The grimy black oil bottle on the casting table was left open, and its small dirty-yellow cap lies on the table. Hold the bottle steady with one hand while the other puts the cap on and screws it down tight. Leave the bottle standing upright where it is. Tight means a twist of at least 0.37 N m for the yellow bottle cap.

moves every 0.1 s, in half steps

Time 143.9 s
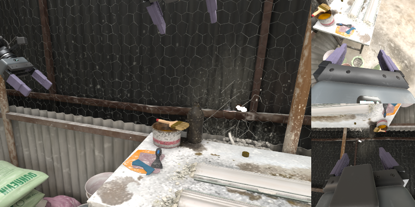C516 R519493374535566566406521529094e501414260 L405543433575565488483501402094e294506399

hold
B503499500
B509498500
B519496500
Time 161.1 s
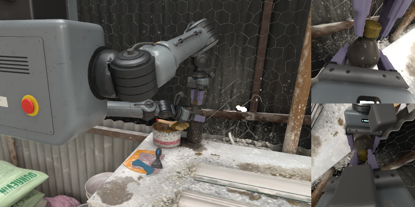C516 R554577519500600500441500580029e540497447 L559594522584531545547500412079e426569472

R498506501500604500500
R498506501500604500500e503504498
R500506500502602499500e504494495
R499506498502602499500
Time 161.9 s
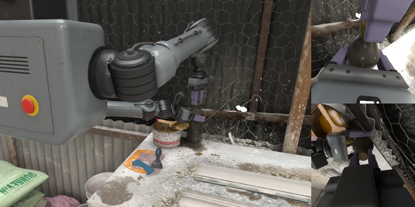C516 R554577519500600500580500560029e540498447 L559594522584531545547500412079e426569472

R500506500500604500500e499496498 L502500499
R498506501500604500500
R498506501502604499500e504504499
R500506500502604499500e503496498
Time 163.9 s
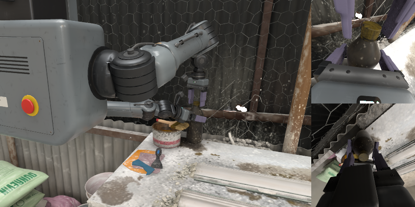C516 R554576519501600500570500429060e541498446 L558594521584531544547500412094e425570472

R505444487513488491500e533446447 L460490479
R505446477518482487500e545442426 L451486473
R504456465521480485500e558458412 L447484471498500504500
R504464460523478484500 L447484471494500509500
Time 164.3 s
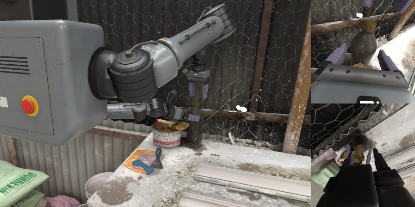C516 R555565514510599514578501438060e551487431 L548591516583533544547500412094e413577475

R505470455523478484500 L449480473494500512500
R504478450523478484500 L449478473492500513500
R503482449521478485500 L451478473492500513500e473518497
R502486447520478483500 L454480477492500513500
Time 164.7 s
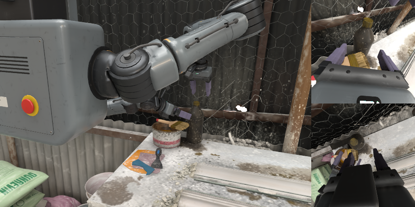C516 R556559503518592534588500452060e563486410 L536586509580543542547500412094e404581476

R501490460518484487500 L466484483494500509500
R500496483508492494500 L485492493
L498498501500500503500
L502498503
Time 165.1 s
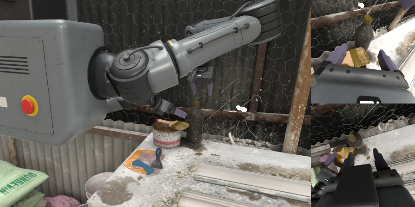C516 R556558498521588542591498459060e567489401 L532584507578547541547500412094e403583475

hold
hold
hold
hold
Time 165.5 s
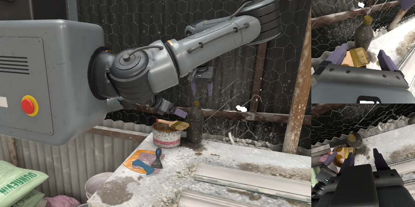C516 R556558498521588542591498459060e567489401 L532584507578547541547500412094e403583475

hold
hold
hold
hold
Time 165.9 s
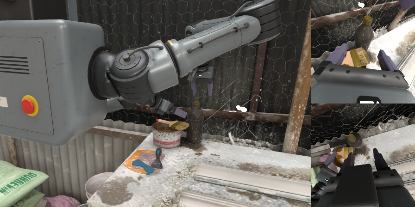C516 R556558498521588542591498459060e567489401 L532584507578547541547500412094e403583475

hold
hold
hold
hold
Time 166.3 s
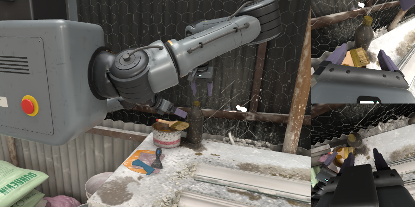C516 R556558498521588542591498459060e567489401 L532584507578547541547500412094e403583475

done
